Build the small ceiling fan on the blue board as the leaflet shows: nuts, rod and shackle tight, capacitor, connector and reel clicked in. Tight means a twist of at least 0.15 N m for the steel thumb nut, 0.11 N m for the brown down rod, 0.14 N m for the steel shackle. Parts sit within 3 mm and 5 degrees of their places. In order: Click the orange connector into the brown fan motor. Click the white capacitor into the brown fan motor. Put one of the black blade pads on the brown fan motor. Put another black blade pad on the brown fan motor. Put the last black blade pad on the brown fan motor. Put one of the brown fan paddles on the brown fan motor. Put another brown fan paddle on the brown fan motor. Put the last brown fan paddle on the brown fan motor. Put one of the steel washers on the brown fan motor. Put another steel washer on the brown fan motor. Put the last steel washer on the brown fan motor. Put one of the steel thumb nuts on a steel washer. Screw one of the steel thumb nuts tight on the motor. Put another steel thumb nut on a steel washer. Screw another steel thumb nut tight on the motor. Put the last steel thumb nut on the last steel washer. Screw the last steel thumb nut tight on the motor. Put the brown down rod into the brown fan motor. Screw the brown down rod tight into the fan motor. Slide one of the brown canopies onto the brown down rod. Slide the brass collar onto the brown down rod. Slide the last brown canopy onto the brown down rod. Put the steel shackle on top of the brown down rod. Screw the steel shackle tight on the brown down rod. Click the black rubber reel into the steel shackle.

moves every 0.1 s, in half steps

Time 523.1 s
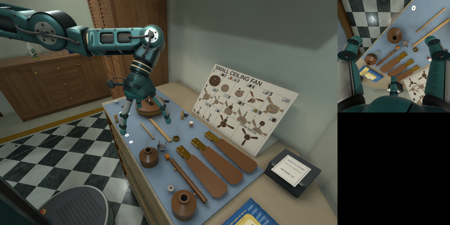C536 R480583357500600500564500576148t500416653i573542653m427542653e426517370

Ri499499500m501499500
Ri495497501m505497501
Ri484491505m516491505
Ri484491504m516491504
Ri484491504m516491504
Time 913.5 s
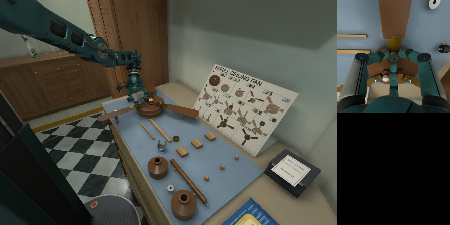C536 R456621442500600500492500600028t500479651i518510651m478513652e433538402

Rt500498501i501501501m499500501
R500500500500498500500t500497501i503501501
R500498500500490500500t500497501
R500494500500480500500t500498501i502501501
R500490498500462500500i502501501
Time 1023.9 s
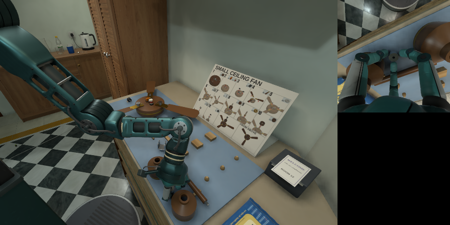C536 R502636325496600508534494594031t500476653i521512653m479512653e446575347

hold
hold
Rt500506500i495497500m505497500
hold
Rt500506500i495497500m505497500
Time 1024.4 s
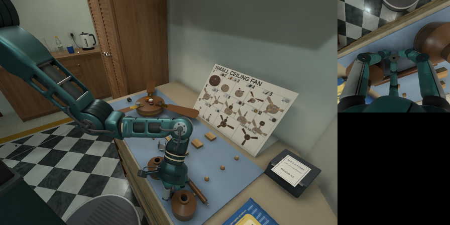C536 R502636325496600508534494594026t500479653i519511653m481511653e446575347

Rt500503498i497498498m503498498
Rt500509495i488493493m511494494
Rt500515492i481489488m518490489
Rt500518491i478487486m522488487
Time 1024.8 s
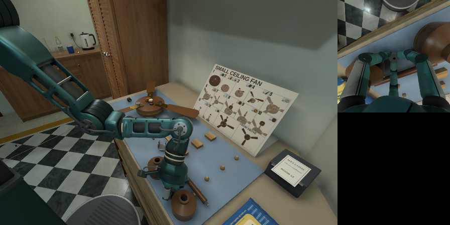C536 R502637325496600508534494594019t500483652i516509652m485509651e446575347

Rt500521489i474485482m525485483
Rt500521488i472484481m526485482
hold
R500496500i473484481m524486483
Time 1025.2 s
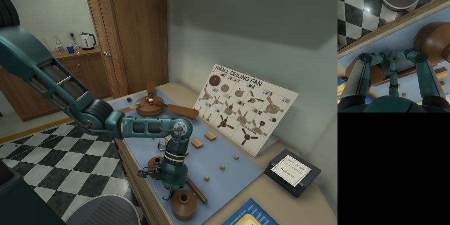C536 R502637325496600508534494594017t500484651i516509652m486508651e446575347

R500492500t500520489
R500482500
R498470500
R500466500
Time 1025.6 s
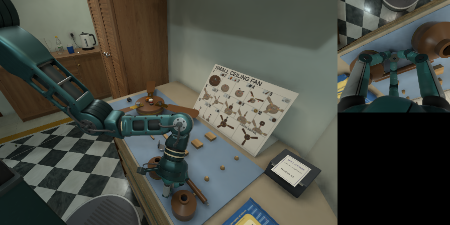C536 R502633325496600508534494594017t500484651i516509652m486508651e445575347

R500472500
R500480500
hold
hold
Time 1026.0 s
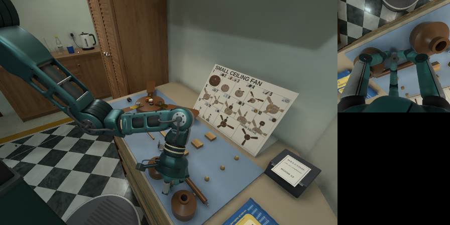C536 R502628325496600508534494594017t500484651i516509652m486508651e446575347

R500500500
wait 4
R504492512500496500500
R508486525502488498500m524487484
R511476551506478497500
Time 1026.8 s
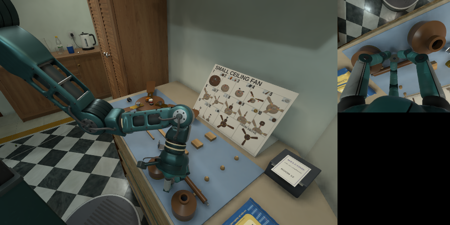C536 R503627327496600508530493595017t500484651i516509652m486508651e446575348

R510472573508466499500m525487484
R505470594510454501500m525487484
R499472609512446502500m525487484
R492478614510440503500m524488484
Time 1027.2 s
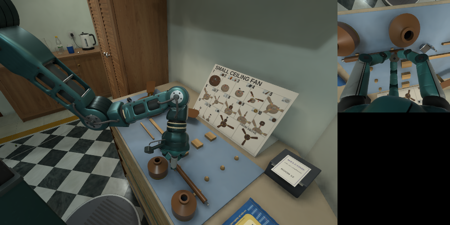C536 R504621347492599513499486599017t500484651i516509652m486508651e444576355

R486482613511436505500m524488484
R480486614509434505500m524488484
R478486614508436503500m525488484
R476486615508434501500m525488484
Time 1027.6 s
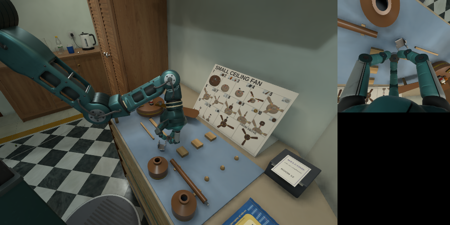C536 R500618371483598513454480587017t500484651i516509652m486508651e441577364

R476486613506434501500m525488484
R474488613504436501500m525488484
R472488615506436499500m525488484
R472488613506436497500m525488484
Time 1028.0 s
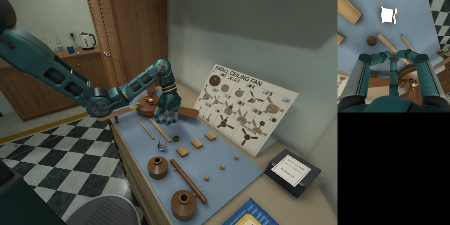C536 R496615392478597507423478559017t500484651i516509652m486508651e438577374

R470488613506436497500m525488484
R470488615506438497500i473484481m525488484
R468488616506438497500i473484481m525488484
R466490614506438497500i473484481m525488484
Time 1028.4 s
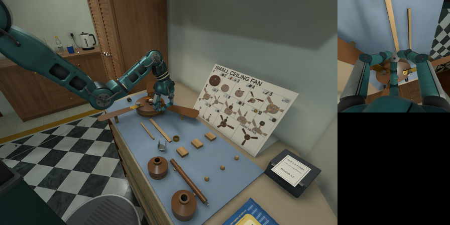C536 R488612420478598499403479510017t500484651i516509652m486508651e435575384

R464490614508438497500t501519489i473484481m525488484
R462492615508440497500t501519489i473484481m525489484
R460496615507442495500t501519489i473484481m525489484
R459504613507444491500t501520489i473484481m525488484
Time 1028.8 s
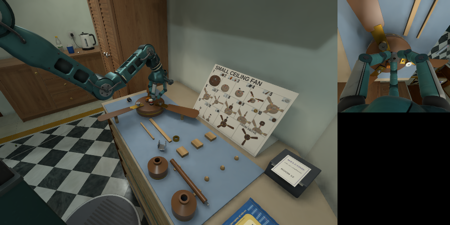C536 R480611444483598493408481466017t500484651i516509652m486508651e433571395

R457510611508446489500t501520489i472483480m525488483
R459516599508452489500t501520489i472483480m526488483
R465520582506462487500t501520489i472483480m526488483
R475520554504474487500t501520489i472483480m525489483
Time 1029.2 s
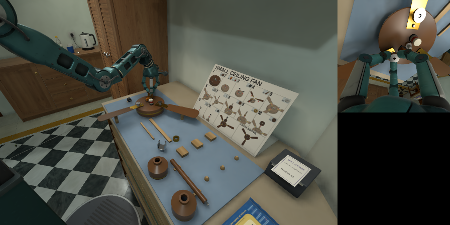C536 R473614464492599493423489437017t500484651i516509652m486508651e428568403

R484514533503484492500t501520489i473483480m525489483
R494508513503494495500t501520489m525489484
Rt501520489i472483480m525489484
Rt501520489i472483480m526489484
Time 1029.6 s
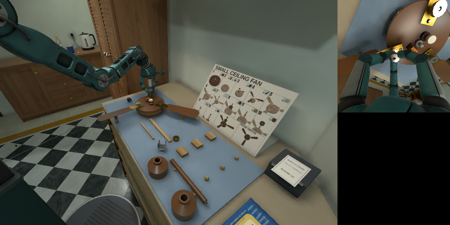C536 R470616470498600494429495429017t500484651i516509652m486508651e426568404

Rt501520489i472483480m526489484
R500500500t501520489i472483480m526489484
Rt501520489i472483480m526489484
R500498500t501520489i472483480m526489484e503508504
Rt501520489i472483480m526489484e503518504
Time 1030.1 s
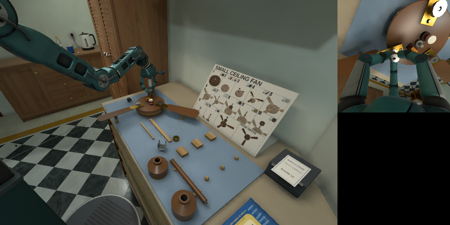C536 R470616470498600494429495430017t500484651i516509652m486508651e426568404

Rt501520489i472483480m526489484e503526506
Rt501519489i472483480m526489484e505528507
Rt501519489i472483480m526489484e505530509
Rt501519489i472483480m525489484e505530509
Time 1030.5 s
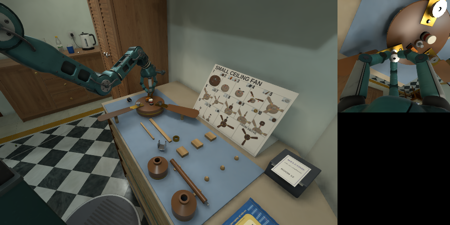C536 R470616470498600494429495430017t500484651i516509652m486508651e427574405

Rt501520489i472483480m526489484e505528509
Rt501520489m526489483e505524509
R500500500t501520489i472483479m526489483e505522509
Rt501520489m526489484e503518508
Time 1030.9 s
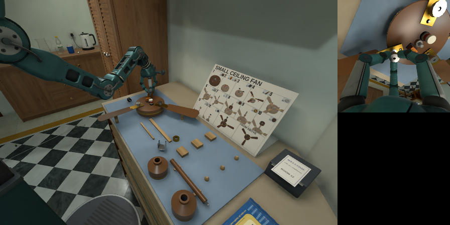C536 R470616470498600495429495430017t500484651i516509652m486508651e428580407

Rt501520489i472483480m526490484
Rt501520489i472483480m526490484
Rt501520489i472483480m526490484
R500502500t501520489i472483480m526490484
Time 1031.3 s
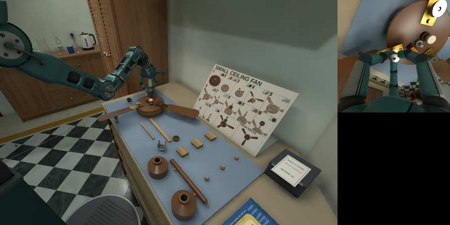C536 R470616470498600494429495430017t500484651i516509651m486508651e428581407

Rt501520489i472483480m526490484
Rt501519489i472483480m526490484
Rt501519489i472483480m526490484
Rt501520489m526490484
R500500500498500500500t501520489i471483479m526490484
Rt501520489i472483479m526490484
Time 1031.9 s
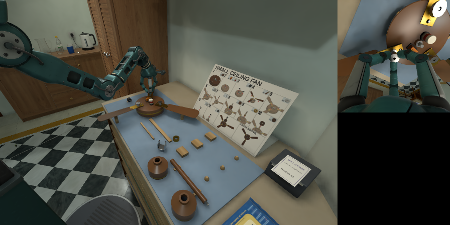C536 R470616470498600493429494430017t500484651i516509651m486508651e428581408

Rt501520489i472483480m526490484
Rt501520489i472483480m526490484
Rt501520489i472483480m526490484
Rt501519489i472483480m526490484
Rt501519489i472483480m526490484
Rt501519489i472483479m526490484
Rt501520489i471483479m526490484
Rt501520489i471482479m526490484
R500502498502500498500t501520489i472483479m526490484
R498506498501500494500t501520489i472483480m526490484
